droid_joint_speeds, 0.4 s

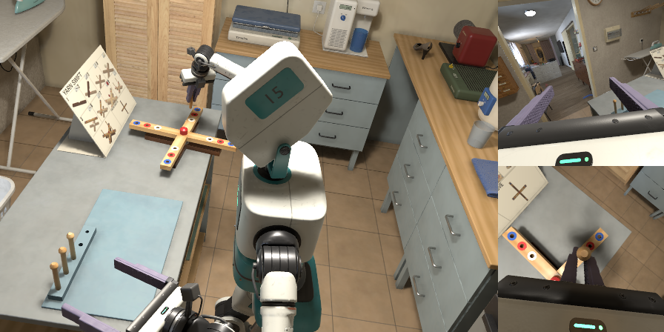R joints 92 98 -77 82 -109 90 46, 344 -739 163, 17 -35 -92, -90 -44 0, 13. L joints -6 56 64 123 -77 69 -16, 416 404 406, 90 -44 -7, -44 -89 -10, 128. Torso joints 354. Base. Camera 223 953 1151, -7 -79 -61, -99 -1 13

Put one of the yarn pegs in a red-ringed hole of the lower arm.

[-0.16, 0.03, -0.15, -0.28, 0.07, -0.35, -0.08, 1.00, 0.00, 0.00, 0.00, 0.00, 0.00, 0.00, 0.00, 0.00, 0.000, 0.000, 0.000, 0.000]
